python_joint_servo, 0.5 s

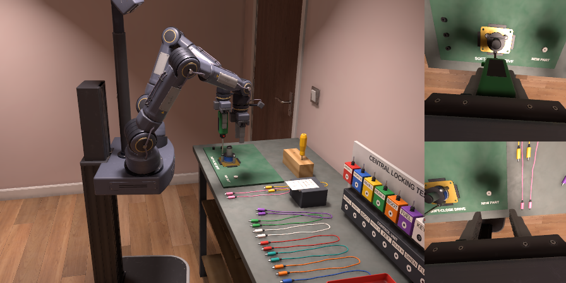R joints -19 33 7 92 -24 66 27, 464 -68 213, 0 0 -100, 18 -98 0, 50. L joints -20 21 0 108 -22 60 42, 406 129 208, 0 0 -100, 17 -99 0, 42. Torso joints 586. Base. Camera 271 -1690 830, 4 93 -36, 100 -4 1
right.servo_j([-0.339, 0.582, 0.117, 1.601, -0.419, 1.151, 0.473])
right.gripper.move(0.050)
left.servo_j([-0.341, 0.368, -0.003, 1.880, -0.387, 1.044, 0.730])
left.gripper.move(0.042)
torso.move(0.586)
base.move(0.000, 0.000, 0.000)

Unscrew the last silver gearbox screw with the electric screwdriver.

right.servo_j([-0.338, 0.585, 0.118, 1.594, -0.418, 1.156, 0.471])
left.servo_j([-0.333, 0.386, -0.009, 1.894, -0.392, 1.012, 0.730])
left.gripper.move(0.032)
torso.move(0.584)
